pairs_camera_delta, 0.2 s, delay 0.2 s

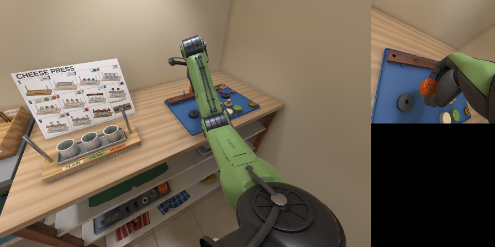R 40 -179 688, 13 76 64, 5 -65 76, 40, tips 14 19 124, 23 74 125, 6 74 125, -10 41 60. Base. Head -38 41. Camera 1352, 0 -75 -66

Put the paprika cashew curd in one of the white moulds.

position x=-119 y=+9 z=-41 rotation rx=+2.9 ry=-15.7 rz=-13.2 grip=-15 thumb thumb_x=+0 thumb_y=+4 thumb_z=-1 index index_x=+0 index_y=-3 index_z=+0 middle middle_x=+0 middle_y=-1 middle_z=-1 ring ring_x=+0 ring_y=+0 ring_z=+0 | head pan=+0.1 tilt=+0.1
